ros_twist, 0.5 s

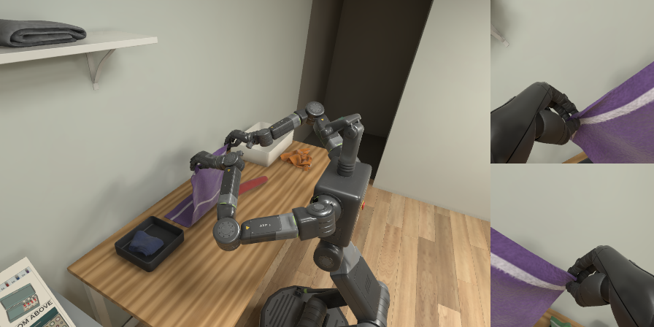R 611 -113 365, 58 0 -81, 81 0 58, 0, tips 15 49 121, 22 59 126, 5 47 122, -13 49 122, -28 51 109. L 609 150 365, 58 0 -81, -81 0 -58, 0, tips 17 -46 122, 21 -62 126, 3 -59 125, -13 -53 121, -28 -55 109. Base. Camera -97 1042 1052, 40 -77 -50, -87 -49 5

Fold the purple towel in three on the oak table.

right_twist: {linear: {x: -0.114, y: 0.001, z: -0.104}, angular: {x: 0.00, y: 0.19, z: 0.00}}
right_gripper: {position: 0.000}
right_thumb: {thumb_x: 0.000, thumb_y: 0.000, thumb_z: 0.000}
right_index: {index_x: 0.000, index_y: 0.000, index_z: 0.000}
right_middle: {middle_x: 0.000, middle_y: 0.000, middle_z: 0.000}
right_ring: {ring_x: 0.000, ring_y: 0.000, ring_z: 0.000}
right_little: {little_x: 0.000, little_y: 0.000, little_z: 0.000}
left_twist: {linear: {x: -0.114, y: 0.000, z: -0.103}, angular: {x: 0.00, y: 0.20, z: 0.00}}
left_gripper: {position: 0.000}
left_thumb: {thumb_x: 0.000, thumb_y: 0.000, thumb_z: 0.000}
left_index: {index_x: 0.000, index_y: 0.000, index_z: 0.000}
left_middle: {middle_x: 0.000, middle_y: 0.000, middle_z: 0.000}
left_ring: {ring_x: 0.000, ring_y: 0.000, ring_z: 0.000}
left_little: {little_x: 0.000, little_y: 0.000, little_z: 0.000}
cmd_vel: {linear: {x: 0.000, y: 0.000}, angular: {z: 0.000}}
